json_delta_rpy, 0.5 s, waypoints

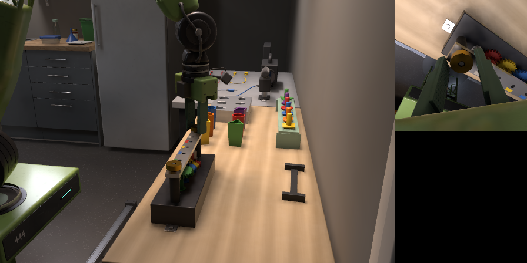R 544 170 114, 0 0 -100, 73 -68 0, 37. Base. Camera 718 -699 426, -18 93 -33, 98 19 0

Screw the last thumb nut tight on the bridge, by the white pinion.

{"arm": {"position": {"x": 2.3, "y": -0.5, "z": 31.9}, "rotation": {"roll": 0.0, "pitch": 0.0, "yaw": -0.2}}, "base": {"forward": 0.0, "left": 0.2, "turn_left": 0.0}}
